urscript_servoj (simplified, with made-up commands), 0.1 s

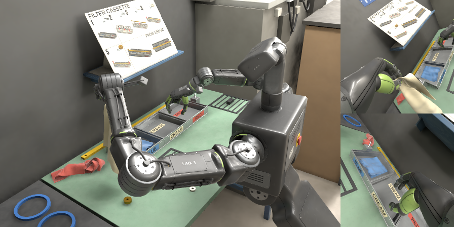R joints 68 62 -61 114 64 -59 27, 525 -218 144, 16 7 -98, 89 41 18, 44, tips 15 17 124, 24 77 125, 6 77 125, -10 41 66, -22 39 60. L joints 118 60 -86 97 106 -59 3, 522 209 373, 25 -22 -94, -73 60 -33, 0, tips 18 -45 122, 24 -58 125, 7 -55 124, -10 -42 56, -22 -42 51. Torso joints 370. Base. Camera -232 1000 915, 48 -74 -48, -85 -52 -5
right: servoj([1.1936, 1.0885, -1.0695, 1.9831, 1.1202, -1.0323, 0.4719])
right: rq_move(137)
right: set_thumb([0.015, 0.017, 0.124])
right: set_index([0.024, 0.077, 0.125])
right: set_middle([0.006, 0.077, 0.125])
right: set_ring([-0.010, 0.041, 0.066])
right: set_little([-0.022, 0.039, 0.060])
left: servoj([2.0555, 1.0445, -1.4932, 1.7016, 1.8521, -1.0361, 0.0585])
left: rq_move(255)
left: set_thumb([0.018, -0.045, 0.122])
left: set_index([0.024, -0.058, 0.125])
left: set_middle([0.007, -0.055, 0.124])
left: set_ring([-0.010, -0.042, 0.056])
left: set_little([-0.022, -0.042, 0.051])
set_torso([0.370])
set_base([0.000, 0.000, 0.0000])

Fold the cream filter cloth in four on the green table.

right: servoj([1.1899, 1.1029, -1.0662, 1.9916, 1.1257, -1.0246, 0.4697])
right: set_index([0.024, 0.076, 0.125])
right: set_middle([0.006, 0.076, 0.125])
right: set_little([-0.021, 0.039, 0.059])
left: servoj([2.0635, 1.0427, -1.4927, 1.7136, 1.8454, -1.0382, 0.0738])
left: set_thumb([0.018, -0.065, 0.112])
left: set_index([0.021, -0.046, 0.120])
left: set_middle([0.006, -0.045, 0.119])
set_base([-0.017, -0.021, 0.0001])
